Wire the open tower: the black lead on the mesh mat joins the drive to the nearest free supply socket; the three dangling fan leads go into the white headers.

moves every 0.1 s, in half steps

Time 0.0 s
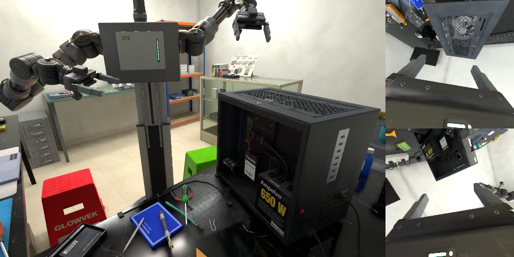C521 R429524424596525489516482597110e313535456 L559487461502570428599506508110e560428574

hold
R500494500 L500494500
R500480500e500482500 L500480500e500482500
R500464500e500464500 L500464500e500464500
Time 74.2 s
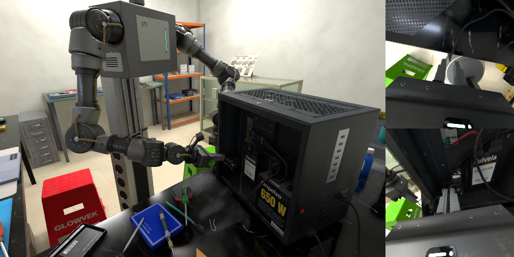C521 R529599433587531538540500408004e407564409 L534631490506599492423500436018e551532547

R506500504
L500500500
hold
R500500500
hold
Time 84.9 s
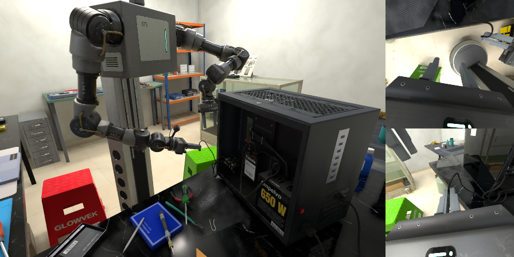C521 R507609478594526524528487405004e386564450 L522593506507598480405500468050e565507556

R462470398510490506500 L519484527494520498500
R495472390510488506500 L508492508498508500500
R529474389508490506500 L502498498500502500500
R555476396506492506500
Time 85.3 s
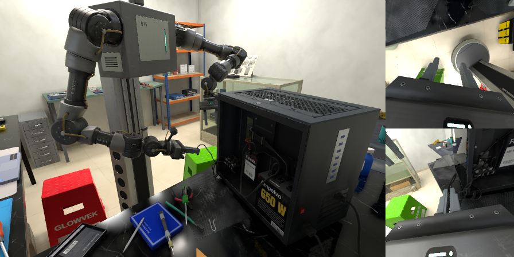C521 R505603456590529532535494407004e383563428 L524590509506597477403501477050e564505566

R572480405506494506500
R578482413506492506500
R575486433
R564490467502496502500
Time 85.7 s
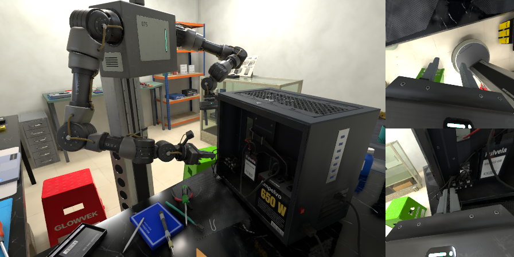C521 R522599438587531538540500408004e398564412 L524590509506597477403501477050e564505566

R548496494
R532498507
R518498509
hold
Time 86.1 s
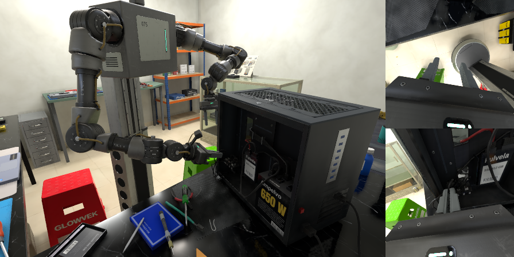C521 R528599438587531538540500408004e406564411 L524590509506597477403501477050e564505566

R502500500
hold
hold
hold
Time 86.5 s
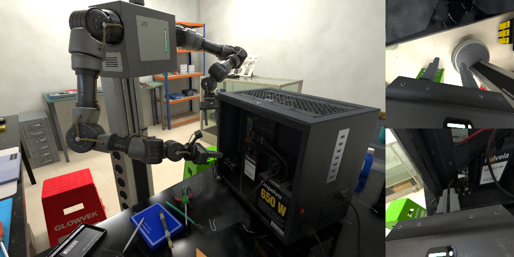C521 R528599438587531538540500408004e406564412 L524590509506597477403501477050e564506566

R502500502496500502500
R506502504490502506500
R512504507482502509500
R516506507477502513500
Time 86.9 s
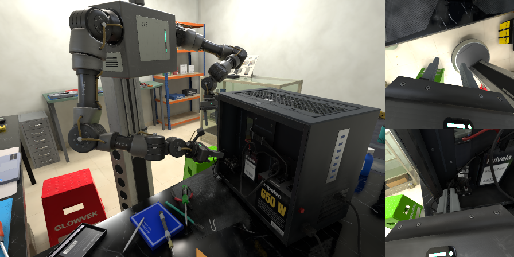C521 R530599439586538534540493408004e407565412 L524590509506597477403501477050e564506566

R520506509475500513500
R520506511477500513500
R520502507486500507500
R514502507
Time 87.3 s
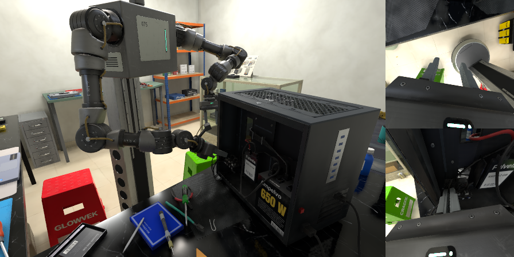C521 R533600441583548529540485410004e412565413 L524590509506597477403501477050e564505566

R506502502
hold
hold
hold
R504500502
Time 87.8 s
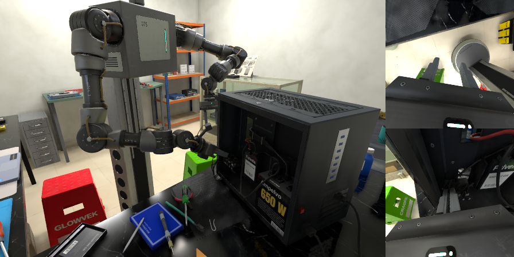C521 R534601441583548529541485410004e413566414 L524590509506597477403501477050e564505566

R508500502
R510500504
R510500504
R510500504
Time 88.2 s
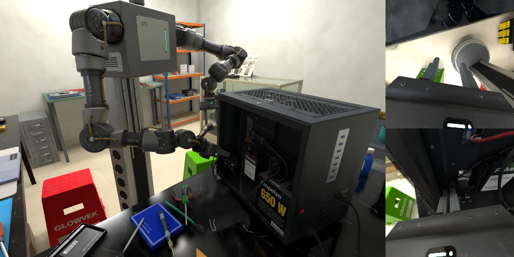C521 R536601442583548529541485410004e415566414 L524590509506597477403501477050e564505566

R510500504
R506502504
hold
R498504500
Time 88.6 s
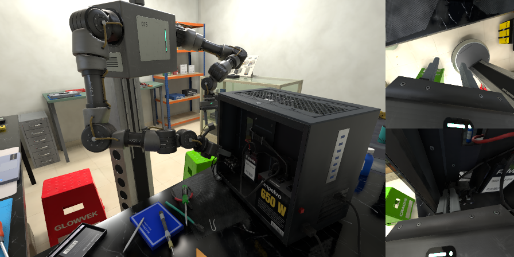C521 R537601442583548529541485410004e416566415 L524590509506597477403501477050e564505566

R498504500
R500504504
R502504510
R503504512
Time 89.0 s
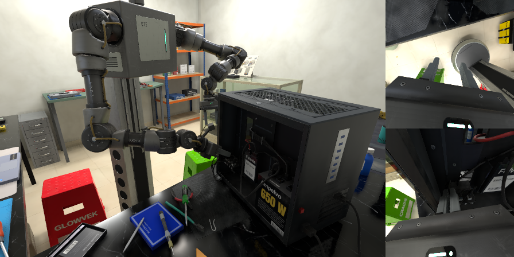C521 R537601443583548529540484410004e416566416 L524590509506597477403501477050e564505566

R506502508502500500500
R502502504512500493500
R498502502523500485500
R496502498529498481500
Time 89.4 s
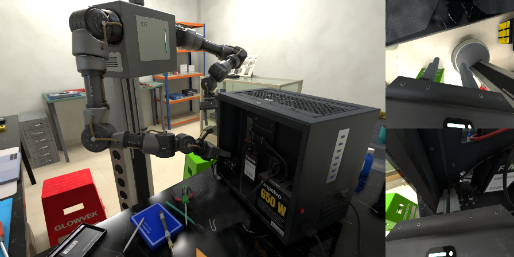C521 R537602443586539532539491408004e415566417 L524590509506597477403501477050e564506566

R496502496529498483500
R496502496521498489500
R496500496512500495500
hold
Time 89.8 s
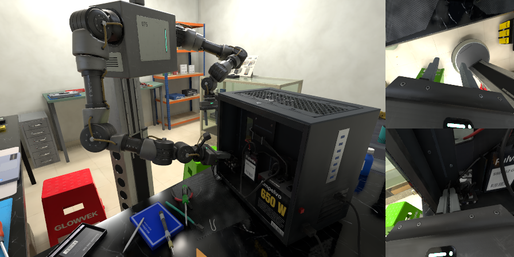C521 R537602442588528538539500408004e415566416 L524591509506597477403501477050e564506566

R498500498502500498500
hold
hold
R498504500
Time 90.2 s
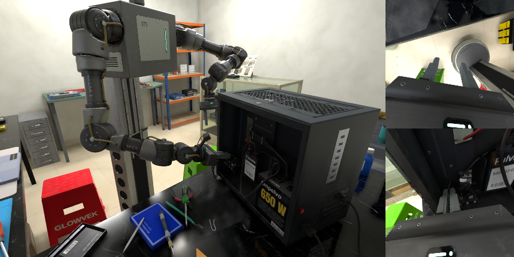C521 R537602442588527538539500408004e415566416 L524590509506597477403501477050e564505566

R498510500
R498514500
R498518500
R498522500
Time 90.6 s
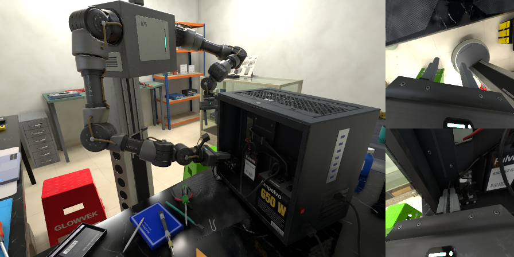C521 R537602442589525538539500408004e415566417 L524590509506597477403501477050e564505566

R498524500
R498524500
hold
hold
hold
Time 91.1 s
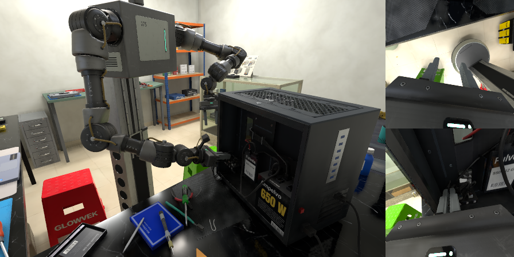C521 R537603442589524538539499408004e415566417 L524590509506597477403501477050e564506566

R498516500498500506500
R498512500500500504500
R498508500500500502500
R500504500
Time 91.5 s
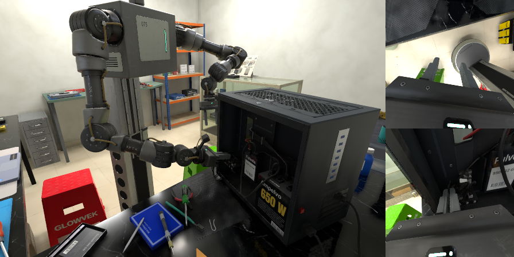C521 R537603442589524538539499408004e415566417 L524590509506597477403501477050e564506566

R500502500 L500500500
R500502500500500500510
R500502500500502500507
hold
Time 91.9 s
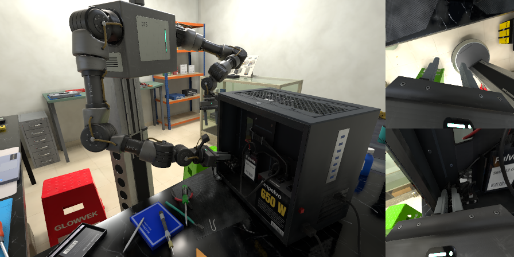C521 R537603442590524538539499408011e415566417 L524590509506597477403501477050e564506566

R500500500
R498500498
R484498493
R463496484
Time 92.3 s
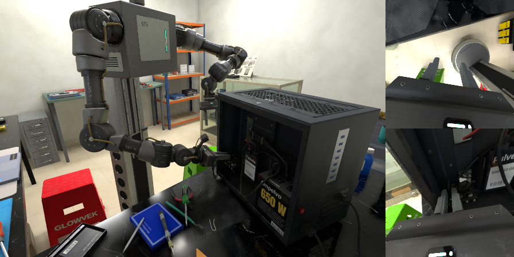C521 R535602442590524537539499408011e414566417 L524591509506597477403501477050e564506566

R433492469
R416484454500500500539
R414472442
R423460433
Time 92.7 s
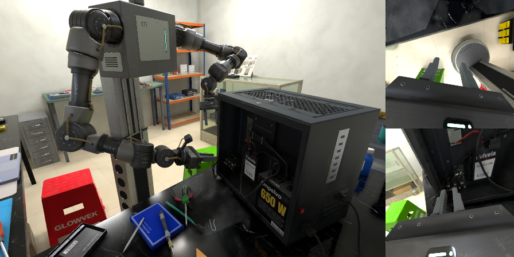C521 R518598432590525537538499408022e398563411 L524590509506597477403501477050e564506566

R435452425
R447450424
R463458440
R474470459
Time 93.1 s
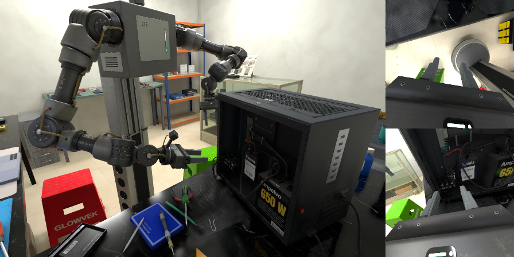C521 R508589418589525537538500408050e386556400 L524590509506597477403501477050e564506566

R487486481
R496494494
hold
hold
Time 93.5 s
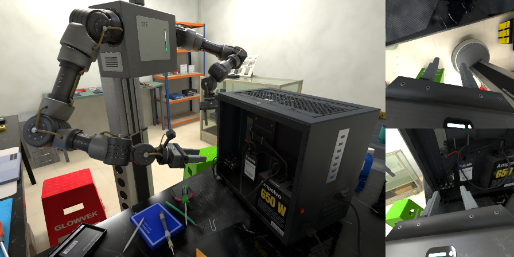C521 R507588416590525537538500408050e385554398 L524590509506597477403501477050e564506566

hold
hold
hold
hold
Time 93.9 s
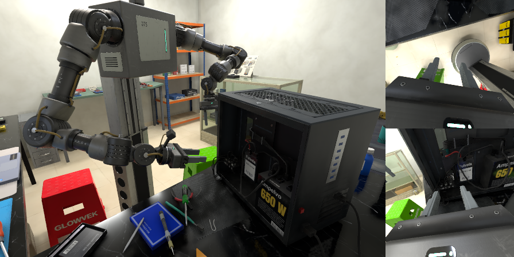C521 R507588416590524537538499408050e385554398 L524590509506597477403501477050e564506566

hold
hold
hold
hold
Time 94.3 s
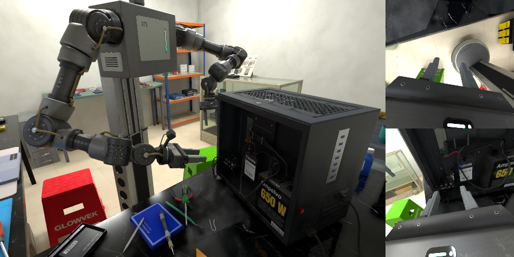C521 R507588416590524537538499408050e385554398 L524591509506597477403501477050e564506566

done
